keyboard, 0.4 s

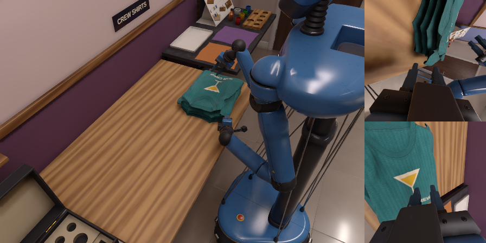R 163 938 1360, -48 85 23, -75 -53 40, 26. L 207 1072 1085, 14 37 92, 6 -93 37, 36. Base. Camera 1144, -2 70 71, 100 3 0

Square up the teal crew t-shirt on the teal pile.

L> d4 f11 w18
